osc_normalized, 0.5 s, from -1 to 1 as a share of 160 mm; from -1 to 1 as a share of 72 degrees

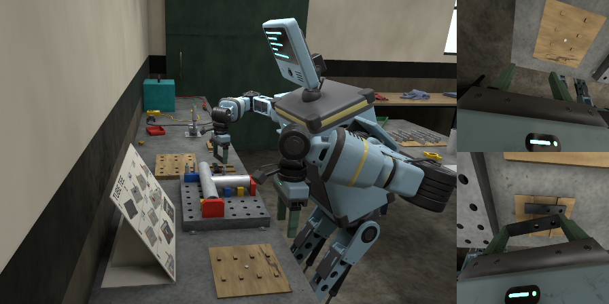R 336 -366 80, 0 0 -100, 18 -98 0, 97. L 390 467 215, 0 0 -100, -11 -99 0, 69. Base. Camera 742 1139 649, -27 -91 -33, -96 27 4

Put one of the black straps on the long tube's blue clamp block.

[0.342, 0.375, 0.288, -0.002, 0.002, 0.425, -0.59, 0.000, 0.000, 0.000, 0.000, 0.000, 0.000, -0.26, 0.000, 0.000, 0.000]
